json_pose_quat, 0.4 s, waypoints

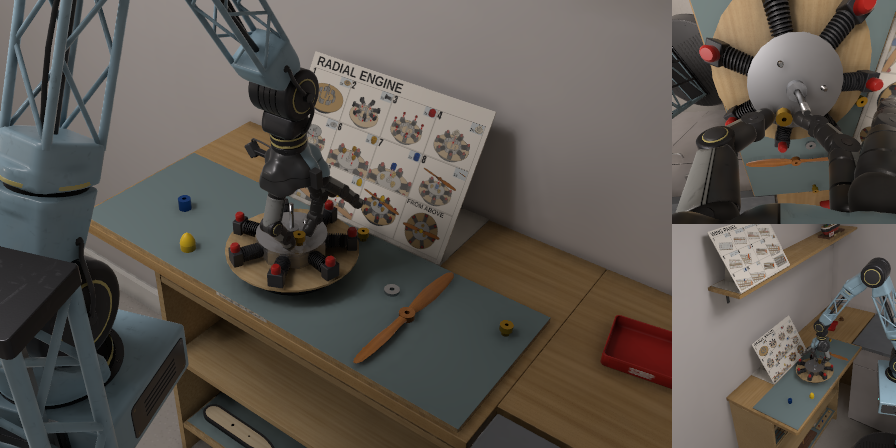R 524 -156 1014, 5 -5 -100, 90 -43 6, 24, tips 0 -25 176, 30 119 162, 0 23 178, -30 121 160. Base. Camera -526 -553 1844, 77 24 -59, 31 -95 1
{"arm": {"position": [0.524, -0.156, 1.014], "rotation": [0.034, 0.845, 0.534, 0.005], "gripper": 0.024, "thumb": [0.000, -0.025, 0.176], "index": [0.030, 0.119, 0.162], "middle": [0.000, 0.023, 0.178], "ring": [-0.030, 0.121, 0.160]}, "base": [0.000, 0.000, 0.000]}

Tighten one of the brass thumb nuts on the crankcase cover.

{"arm": {"position": [0.524, -0.157, 1.015], "rotation": [0.036, 0.729, 0.684, -0.003], "gripper": 0.003, "thumb": [0.000, -0.015, 0.173], "index": [0.030, 0.120, 0.160], "middle": [0.000, 0.009, 0.173], "ring": [-0.030, 0.120, 0.161]}}
